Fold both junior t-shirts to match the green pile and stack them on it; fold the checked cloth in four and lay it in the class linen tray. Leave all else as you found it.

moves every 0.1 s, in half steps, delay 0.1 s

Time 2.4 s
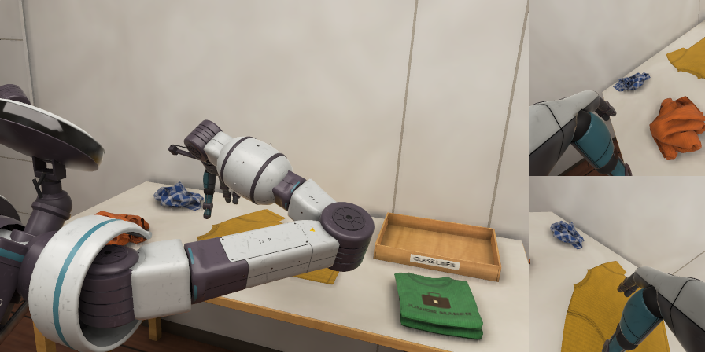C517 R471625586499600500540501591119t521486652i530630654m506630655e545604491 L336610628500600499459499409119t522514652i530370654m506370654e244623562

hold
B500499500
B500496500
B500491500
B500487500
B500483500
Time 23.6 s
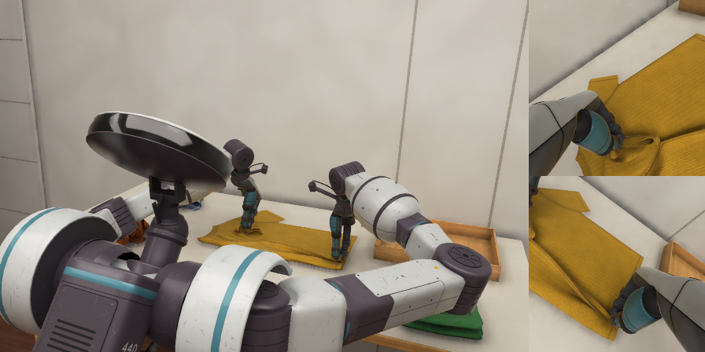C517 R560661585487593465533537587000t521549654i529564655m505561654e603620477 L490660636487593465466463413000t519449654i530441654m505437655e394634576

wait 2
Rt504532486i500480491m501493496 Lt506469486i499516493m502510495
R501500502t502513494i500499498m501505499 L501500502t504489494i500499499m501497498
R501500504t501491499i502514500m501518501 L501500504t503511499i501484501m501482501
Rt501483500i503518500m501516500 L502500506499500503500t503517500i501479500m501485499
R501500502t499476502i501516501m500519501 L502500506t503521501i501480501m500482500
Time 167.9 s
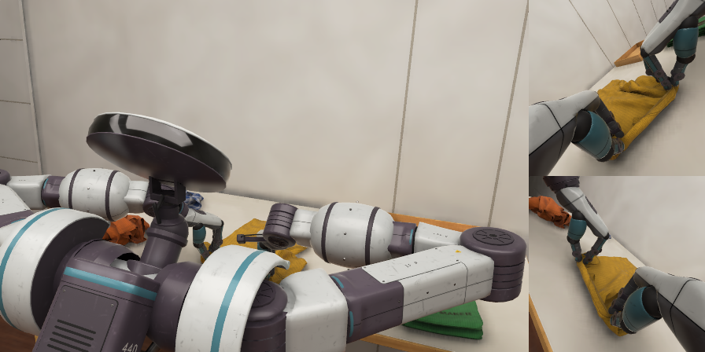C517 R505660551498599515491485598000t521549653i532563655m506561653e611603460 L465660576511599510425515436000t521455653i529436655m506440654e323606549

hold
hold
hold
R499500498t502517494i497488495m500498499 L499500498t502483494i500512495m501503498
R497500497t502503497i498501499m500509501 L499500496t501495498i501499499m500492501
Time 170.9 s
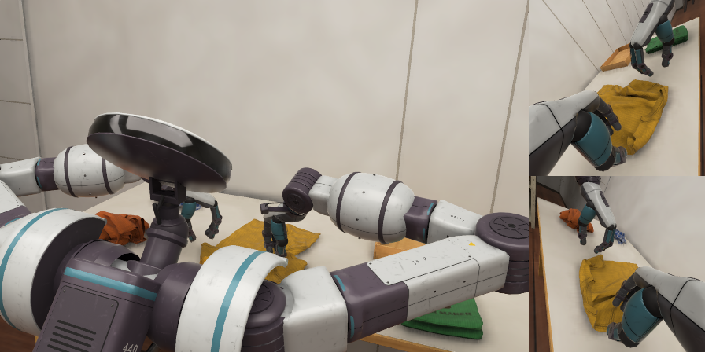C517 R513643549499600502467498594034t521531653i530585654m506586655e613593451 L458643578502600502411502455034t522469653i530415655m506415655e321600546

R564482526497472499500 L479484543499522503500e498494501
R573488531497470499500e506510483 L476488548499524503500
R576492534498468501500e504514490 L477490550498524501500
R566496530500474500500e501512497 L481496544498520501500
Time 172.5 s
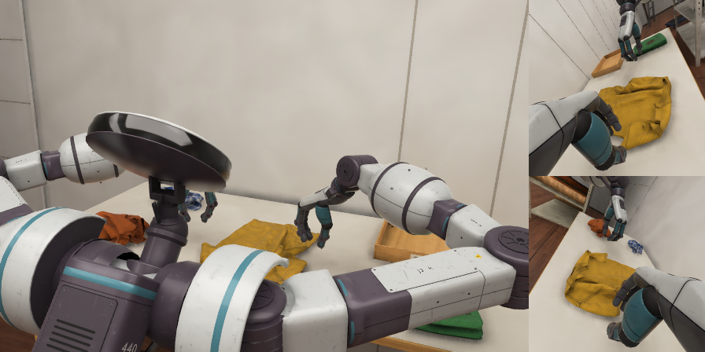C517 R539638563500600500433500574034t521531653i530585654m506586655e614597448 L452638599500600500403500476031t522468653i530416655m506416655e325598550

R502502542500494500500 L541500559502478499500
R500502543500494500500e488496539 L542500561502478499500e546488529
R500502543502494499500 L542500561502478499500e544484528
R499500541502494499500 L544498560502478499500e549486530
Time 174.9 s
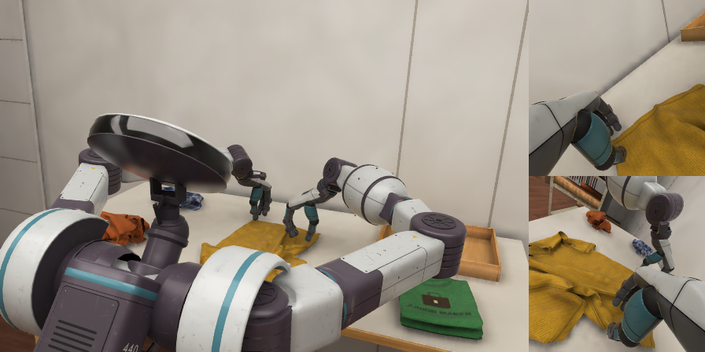C517 R534656608500600500419500559034t521531653i530585654m506586655e595607489 L500660660500600500451500413031t522468653i530416655m506416655e388597578

hold
hold
R498510501 L498508501
R495526504 L496518500
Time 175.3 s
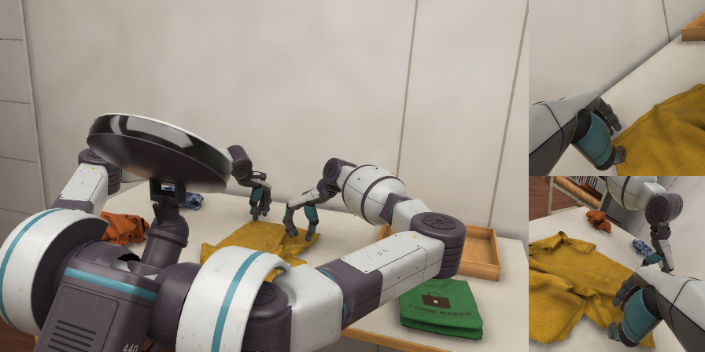C517 R534656608500600500419500559034t521531653i530585654m506586655e595607489 L500660660501600501452501413031t522468653i530416655m506416655e388597578

R492540507 L493526499
R493544509 L492526501
R494534507 L492522501
R496520501 L496514500
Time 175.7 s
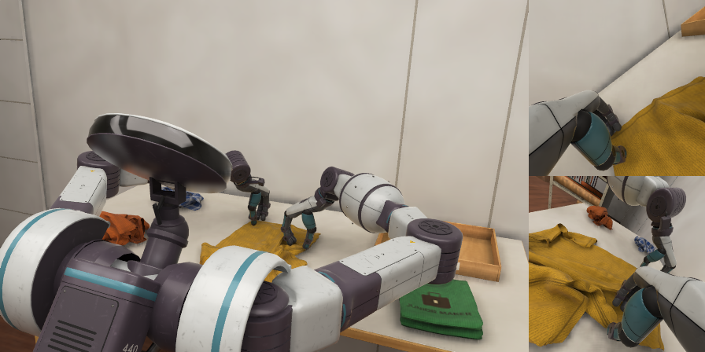C517 R532664609500600500419500559034t521531653i530585654m506586655e594611491 L498665660500600500451501413031t522468653i530416655m506416655e387600578

R499508498 L497508499m500499500
R500508500
L501508502498500501500t499501501
L501508502t499502501
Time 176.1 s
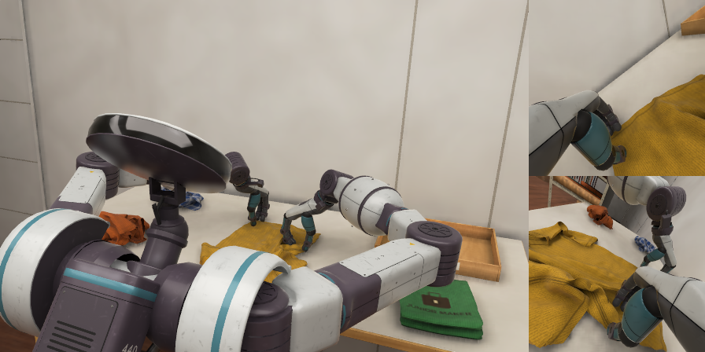C517 R532665609500600501419499559033t521531653i530585654m506585654e594613491 L498665660501600501451501413031t522467653i530416655m506416654e386600578

R500506500i500501501
Rm499501500
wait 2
Rt500503500i500497500m500496500 Lt500497500i500503500m500503500
R499506503t500505500i500495500 L497510499t500495500i500505500m500504500
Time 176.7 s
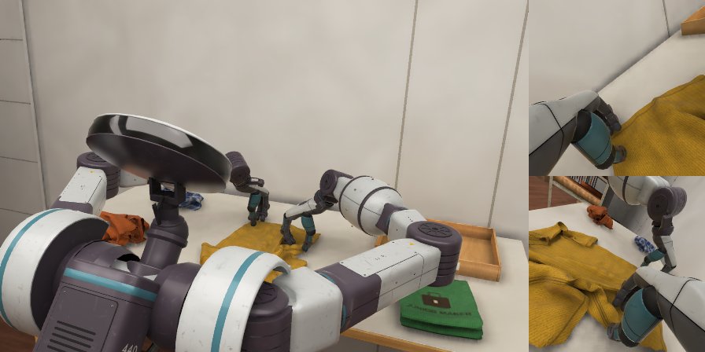C517 R532665609499600501419499559033t521531653i529584655m505585654e594613491 L498665660500600500452500413031t522467653i530416655m506416654e387600578

R497508503m501495500 L497508497m500504500
R497508503t500504500i500494500m500495500 L497508497t500495500i500505500m500504500
R497508503t500503500i500495500m500495500 L497508497t499495500i500505500m500504500
R497508503t500503500i500495500m500495500 L499508496t499495500i500505500m500504501
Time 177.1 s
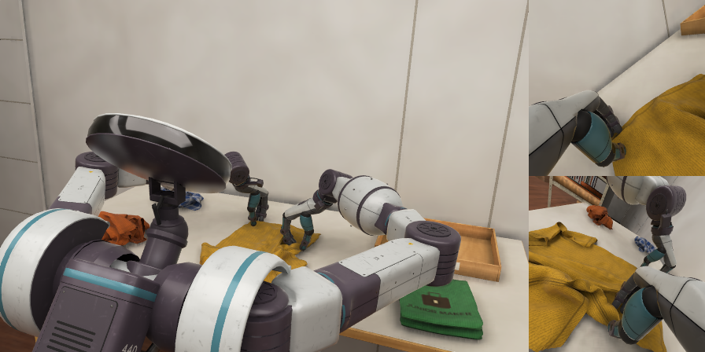C517 R531665610499600501419499559022t521536653i529579655m506579654e593613491 L498665659500600500451500413020t522462654i530422655m506421654e386600578

R497508503t500504500i501494500m500495500 L499508496t499495500i500505500m500504501
R500508504t500504500i501494500m500495500 L498508494t500495500i500505500m500505500
R500508504t500504500i500494500m500495500 Lt500494500i500506500m500505500
R499508503t500504500i500494500m500495500 L497508497t500494500i500506500m500505500
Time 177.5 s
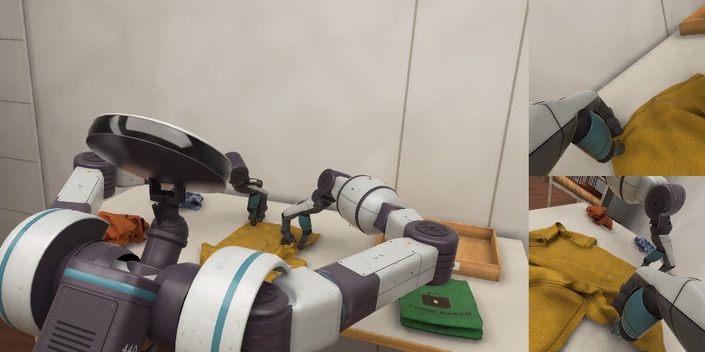C517 R530665610499600501419499559012t522540653i530572655m506573654e593613492 L497665658500600500451501413009t522457654i530428655m506427654e384600578

R499508503t500504500i500494500m500495500 L497510497t500494500i500506500m500505500
Rt500504500i500494500m500495500 Lt500494500i500506500m500505500
Rt500505500i500493499m500495500 L500508500t500493499i500507499m500505500
Rt500505500i500493499m500495500 Lt500491499i500507499m500505500
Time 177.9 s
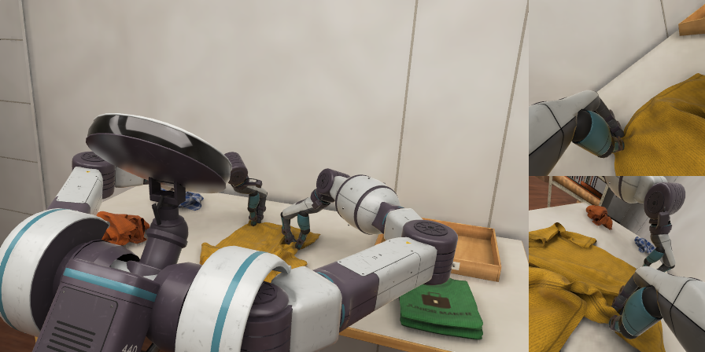C517 R530665611499600501419499559002t522544653i530566655m506567655e592613493 L497665657501600500451501413000t522453654i530433656m506432655e384600577

Rt500506500m500494500 Lt500496499i500504499m500506500
Rt500503499i500497499m500499499 Lt500495498m500503499
Rt500511497i499492497m500496498 Lt500487496i500509497m500504498
Rt501518494i499487495m501494497 Lt501480494i499513495m500505497
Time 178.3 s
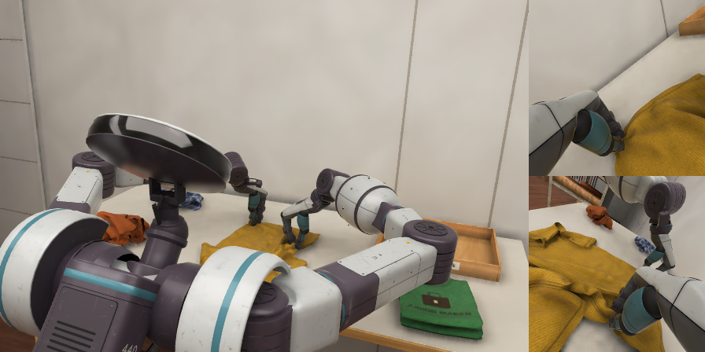C517 R530665611500600501419499559000t522544654i530565655m505564655e592613493 L497665657501600500451501413000t522453655i530434656m506435655e384600577

Rt502522493i499484494m501493497 Lt502475492i499516494m501507497
hold
Lm501506497
hold
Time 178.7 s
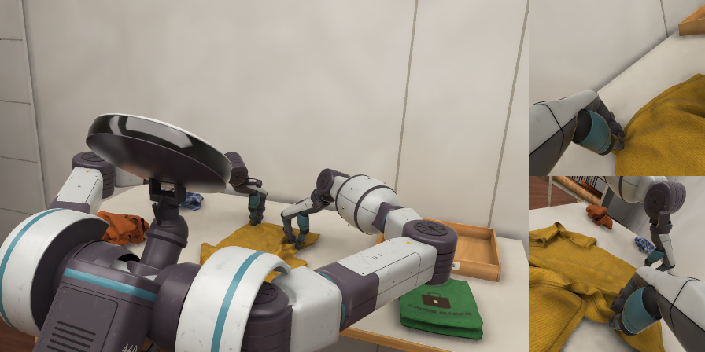C517 R530665611500600501419499559000t522545654i531563655m506562654e592613493 L497665657501600500451501413000t522452655i530435656m506436655e384600577

hold
R506496498 Lm500506497
R509482496
R514464497497500499500 L500508500
R516450496 Li498516494
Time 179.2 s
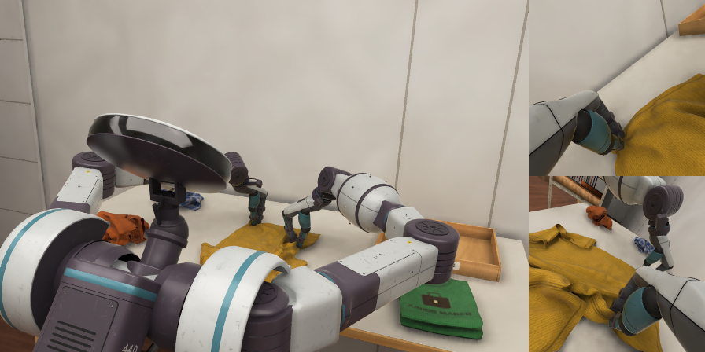C517 R531662610500600500419500559000t522545654i531563655m506561654e593612492 L497665657501600500451500413000t522451655i531435656m506436655e384600577

R515444494m500495498e504468494 L498506501
R515444494e504468494
R515440494e502470495 L500506500i500516494
R513444495t501522493e501474497 L501504502t503475491
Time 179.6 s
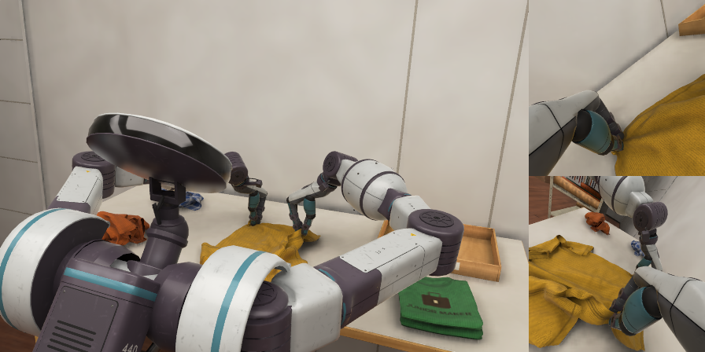C517 R534650609500600500419501559000t522545654i531563655m506560654e594606491 L497665657500600500451500413000t520452655i529437655m506437654e384600577

R514440497e501474497
R513444495t501522492e499472498 L498504501
R514440498t501522492
R513440499501500502500 L500500500
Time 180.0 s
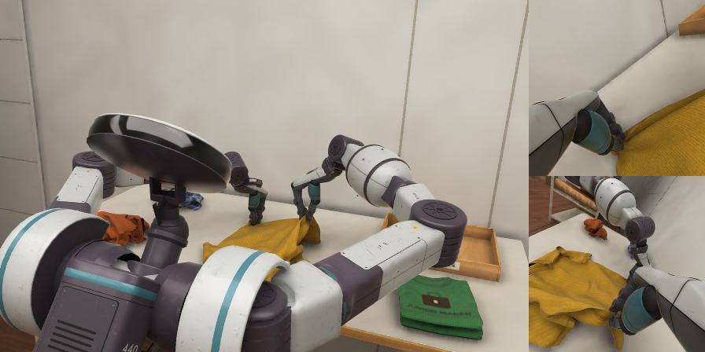C517 R537637608500600500419500559000t522545654i531564655m506561654e594600490 L497665657500600500451500413000t520452655i531440654m506437654e384600577

R513444499501502502500m501495497
R514442503501502504500e499474496 L500500500
R514440503503504503500 L498500501
R515440505503504503500 L496500501
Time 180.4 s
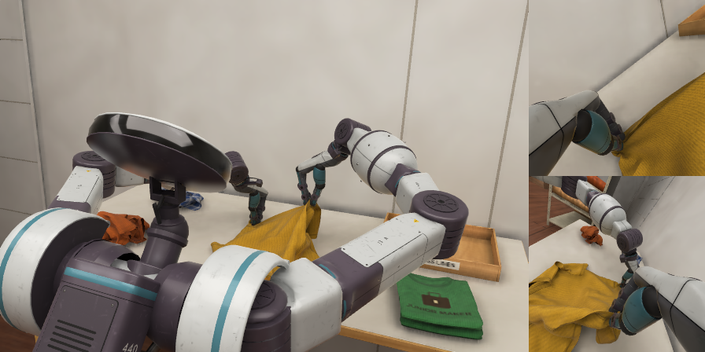C517 R540625608498600501420498560000t522546654i531564655m506562654e594595490 L497665657500600500451500413000t520452655i531440654m506437654e384600577

R513440506504504505500
R513446506504504505500 L500500500
R510456504503504503500e499482496
R508468503501502504500e497482499
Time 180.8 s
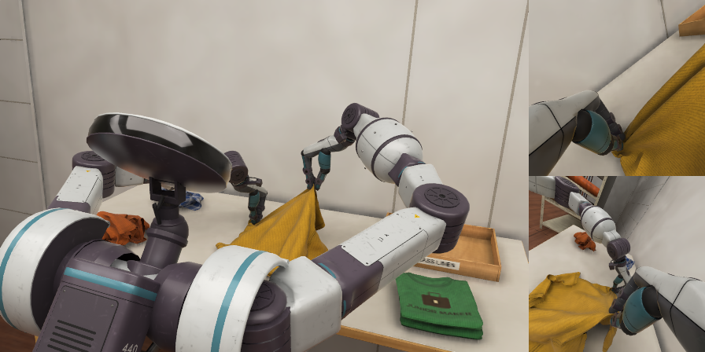C517 R543612609495600504422493562000t520548653i531564655m506558652e593591489 L497664657500600500451500413000t520452655i531440654m506437654e384600577

R505484502m500498499
L499502503
hold
hold
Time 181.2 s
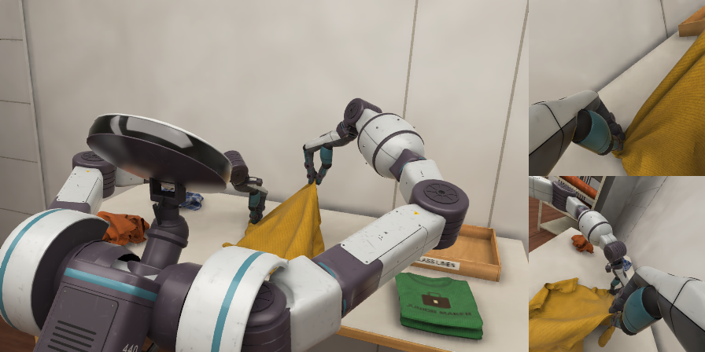C517 R543610610493600504422492563000t520548653i531564655m506558652e593589489 L497664657501600500451500413000t520452655i531440654m506437654e384600577

hold
hold
hold
hold
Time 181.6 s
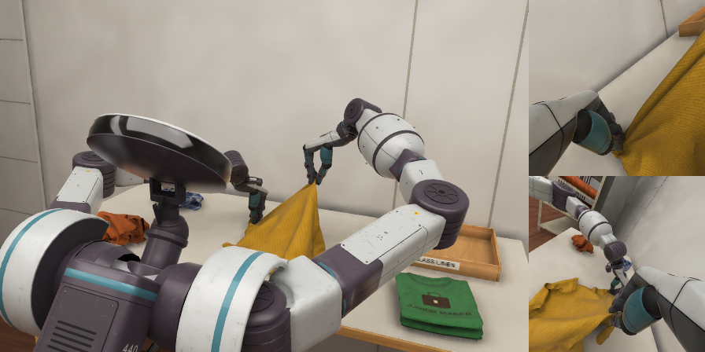C517 R543610610493600505422492563000t520548653i531564655m506558652e593589489 L497664657501600500451500413000t520452655i531440654m506437654e384600577

hold
hold
hold
hold
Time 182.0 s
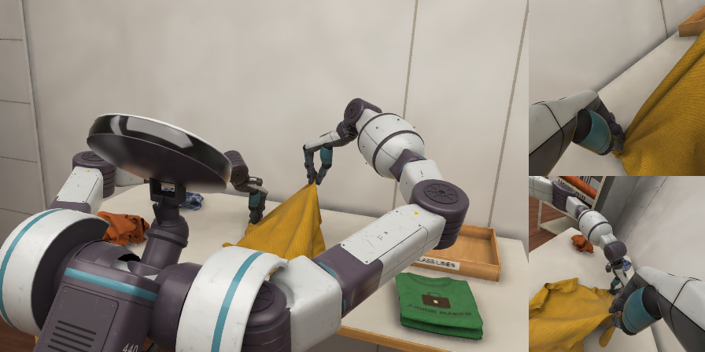C517 R543610610493600505422492563000t520548653i531564655m506558652e593589489 L497664657501600500451500413000t520452655i531440654m506437654e384600577

hold
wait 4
R496506491500502500500 L497500497
R492514480 L496498495
R487524467499504498500 L496492491501500502500
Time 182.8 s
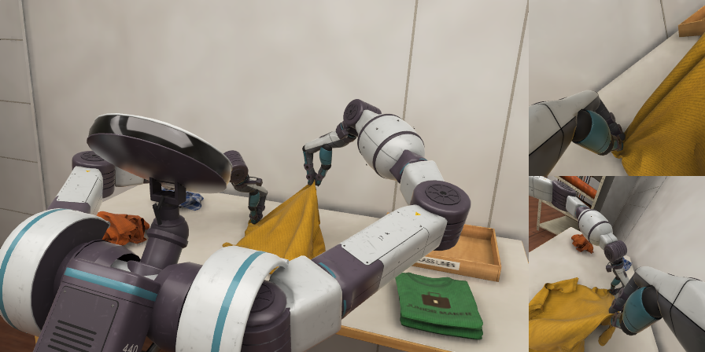C517 R543611609493600505423492563000t520548653i531564655m506558652e593590489 L497664657501600500451500413000t520452655i531440654m506437654e383600577

R484532459501504497500 L497490486
R480540456499504498500 L495490483
R479542454500506500500e529510458 L493492481
R482544455500506500500 L493494481
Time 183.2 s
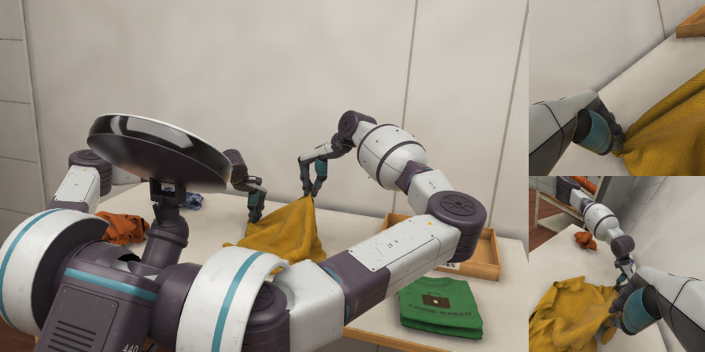C517 R539618600495600505425493566000t520548653i531564655m506558652e599593482 L496662653500600500451500413000t520452655i531440654m506437654e381599577

R484544455497504499500 L494496481
R490548454497504499500 L494500481
R497548456497506499500 L493500481
R501550454497506499500e523514456 L492500480
